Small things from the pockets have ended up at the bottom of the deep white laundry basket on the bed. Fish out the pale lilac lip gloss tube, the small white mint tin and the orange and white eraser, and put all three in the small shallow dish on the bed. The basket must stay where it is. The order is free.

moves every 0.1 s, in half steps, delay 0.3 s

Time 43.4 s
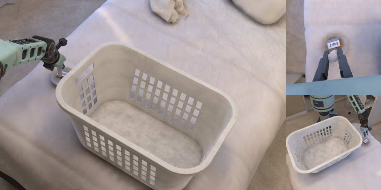C552 R443836546517590541592500461019e404731447

R498548499
R498554499
R499548497
R501538498
R501528498
R500518500
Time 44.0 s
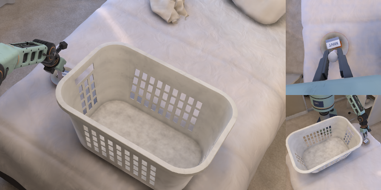C552 R443842546517590541592500461019e404735448

hold
hold
hold
hold
R500498500500500500513
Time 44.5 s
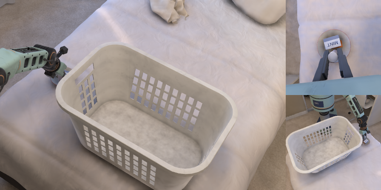C552 R443847546517590541592500461019e404740448

hold
hold
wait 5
R500492500
R500480500
R500460500
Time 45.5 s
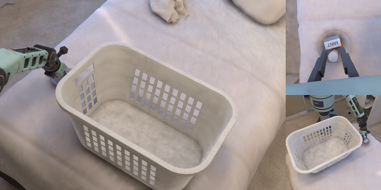C552 R443847546517590541592500461032e404741448

R499434497
R497410496500500500540
R498384492500500500540
R494378485500500500540
R493386480500500500540
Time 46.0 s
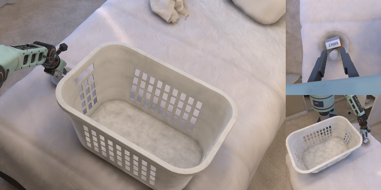C552 R443842546517589541592500461032e404737448

R490410476499500502540
R489436478
R492458482
hold
R497488494
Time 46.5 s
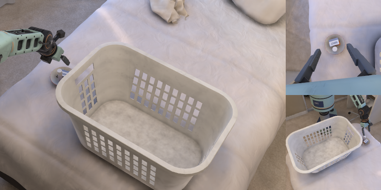C552 R442821544517589541592500461072e403718444

hold
hold
hold
hold
hold
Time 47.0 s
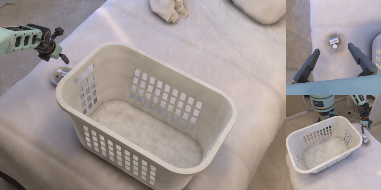C552 R441817542517590541592500461080e403712442

hold
hold
hold
hold
hold
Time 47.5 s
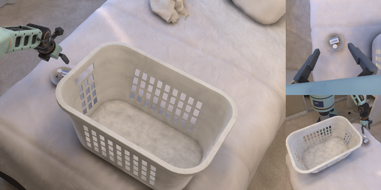C552 R441817542517590541592500461080e403712442

hold
hold
hold
hold
hold
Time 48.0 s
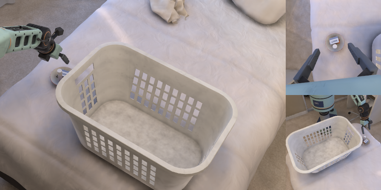C552 R441817542517590541592500461080e403712442

done
